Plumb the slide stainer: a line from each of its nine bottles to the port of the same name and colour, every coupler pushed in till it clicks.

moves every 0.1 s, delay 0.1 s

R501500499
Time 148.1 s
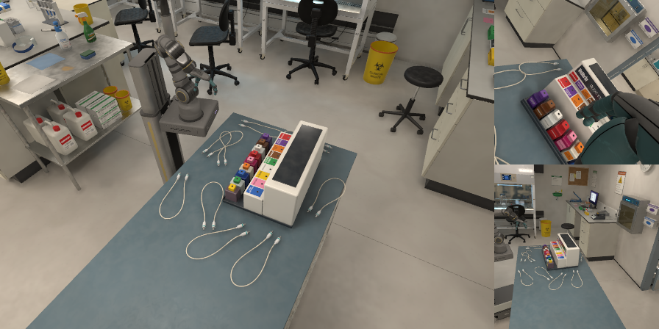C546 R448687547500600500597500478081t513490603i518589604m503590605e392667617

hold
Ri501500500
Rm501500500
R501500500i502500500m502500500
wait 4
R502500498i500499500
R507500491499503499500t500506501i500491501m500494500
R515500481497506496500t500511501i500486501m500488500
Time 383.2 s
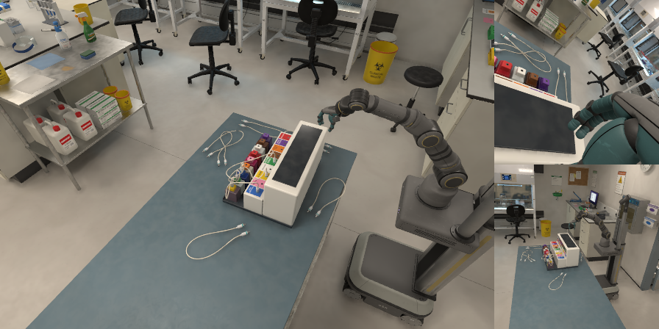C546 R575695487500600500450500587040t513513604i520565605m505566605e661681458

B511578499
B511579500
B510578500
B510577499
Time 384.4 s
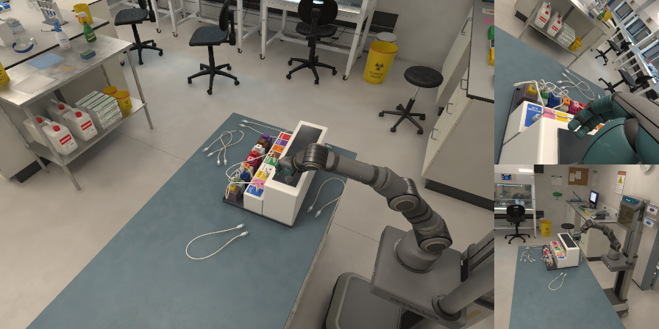C546 R526695418500600500451499587040t513513604i520565605m505566605e613681388

B504532500
B504525500
B503517500
B501509500
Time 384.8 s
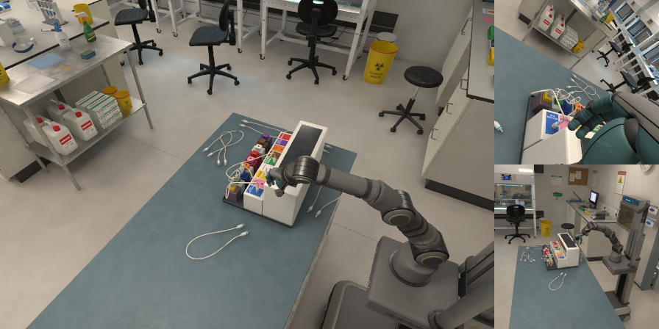C546 R519695407500600500451499587040t513513604i520565605m505566605e605681377

hold
hold
hold
hold
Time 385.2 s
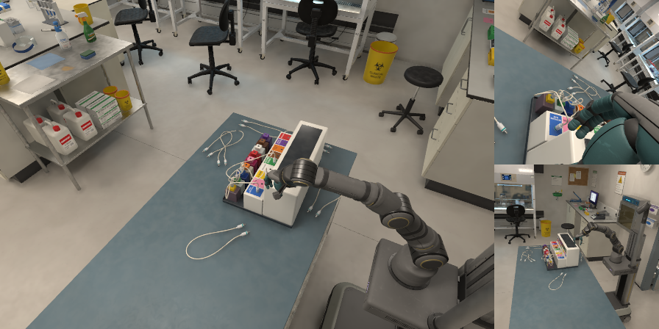C546 R518695405500600500451500587040t513513604i520565605m505566605e604681375

R497508502
R494517504
R488535506e500500508
R482550508500501500500e497504510
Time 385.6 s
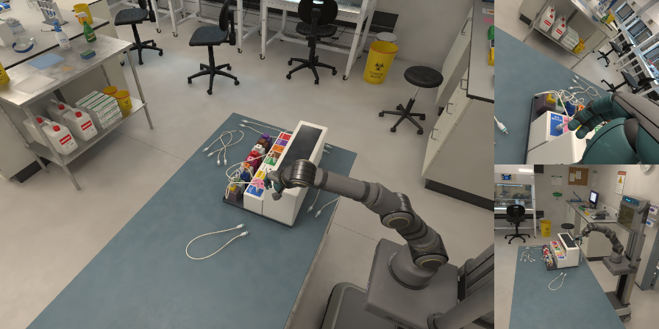C546 R517696405500600500451500587040t513513604i520565605m505566605e604681375

R476564510e491509510
R473572511
R471576512500501500500
R471578512
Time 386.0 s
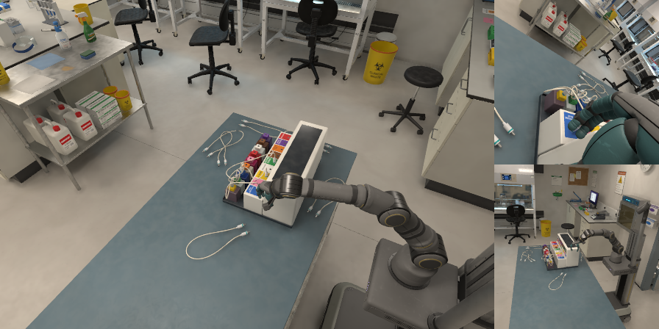C546 R510714408500600500452500587040t513513604i520565605m505566605e602683378

R471579512
R471578512
R473575511500501501500
R475569511
